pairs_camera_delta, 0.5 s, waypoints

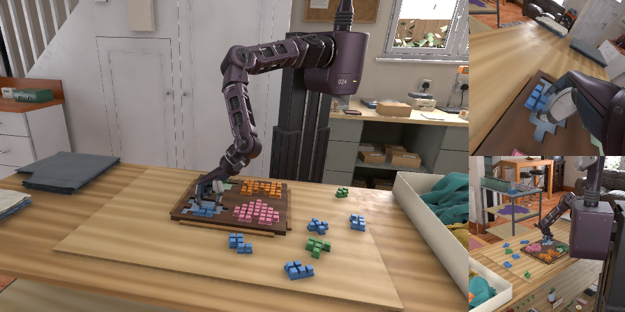R -75 139 762, -8 99 10, -98 -9 17, 17, tips 13 18 104, 13 57 105, 6 38 53, -8 36 47, -19 35 43. Base. Camera 444, 3 -93 -36

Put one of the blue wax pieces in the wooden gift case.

position x=+0 y=-4 z=-2 grip=+13 thumb thumb_x=+0 thumb_y=-12 thumb_z=+0 index index_x=+0 index_y=+13 index_z=+0 middle middle_x=+0 middle_y=-1 middle_z=+2 ring ring_x=+0 ring_y=+0 ring_z=+1 little little_x=+0 little_y=+0 little_z=+0 | base forward=+0 left=+0 turn_left=+0.0
